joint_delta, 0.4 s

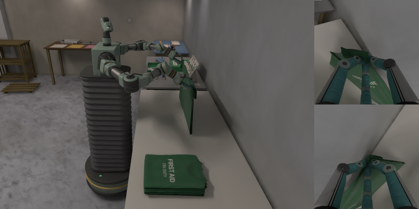R joints 79 58 -73 110 60 -74 -101, 657 -318 404, 85 0 -53, -53 -1 -85, 2, tips 0 -10 146, 6 6 144, -6 7 145. L joints 81 59 -77 110 60 -73 -99, 656 319 403, 84 0 -54, 54 1 84, 2, tips 0 10 146, 6 -7 145, -5 -7 145. Torso joints 501. Base. Camera 393 -1780 983, 2 90 -44, 100 -1 2

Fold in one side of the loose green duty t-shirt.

R462533492561474495544498t500515491i495494497m505493496 L465531490562477486542498t500485491i495507497m505507496 B500500500
